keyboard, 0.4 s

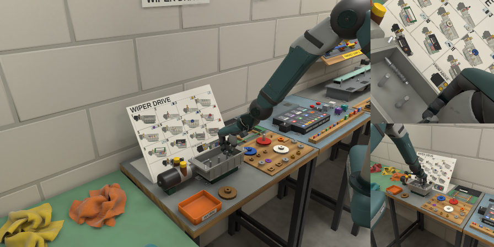R 137 542 913, -2 100 4, -73 -4 68, 0, tips 15 36 124, 17 54 126, 7 45 63. Base. Camera 1472, -2 41 91, 100 4 0

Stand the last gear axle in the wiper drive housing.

> f8 thumb 2 0 0
